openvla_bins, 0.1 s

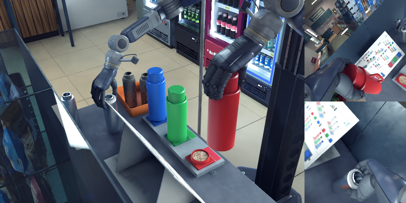R -175 1 1274, 6 83 55, -58 48 -66, 50, tips 15 14 124, 22 80 125, 4 78 125, -12 73 122, -28 74 109. L 182 -33 788, 5 83 56, 96 -20 21, 68, tips 15 -5 125, 21 -89 126, 4 -88 125, -12 -82 121, -28 -84 109. Base. Camera 844, -6 -83 -55

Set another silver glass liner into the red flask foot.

127 116 119 128 125 126 94 128 128 128 128 128 128 128 128 128 128 128 128 128 128 128 128 128 128 128 128 128 143 128 128 128 128 128 128 128 128 128 128 128 128 128 128 128 128 128 128
